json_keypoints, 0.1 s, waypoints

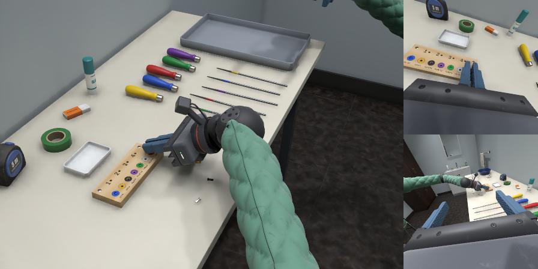R 705 -163 223, 9 99 -7, 100 -9 2, 110. L 868 284 34, 89 5 -45, 6 -100 -1, 5. Camera 464 927 647, 33 -72 -61, -91 -42 1
{"right": {"points": [694.2, -282.5, 231.9, 639.9, -157.7, 222.1, 769.4, -168.8, 224.7]}, "left": {"points": [761.3, 278.1, 88.3, 868.7, 272.0, 33.8, 867.3, 296.7, 33.9]}}

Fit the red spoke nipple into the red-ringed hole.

{"right": {"points": [693.7, -281.8, 232.2, 639.4, -157.0, 222.3, 768.9, -168.1, 225.1]}, "left": {"points": [757.6, 277.5, 85.4, 865.5, 273.0, 32.0, 864.6, 293.0, 32.2]}}
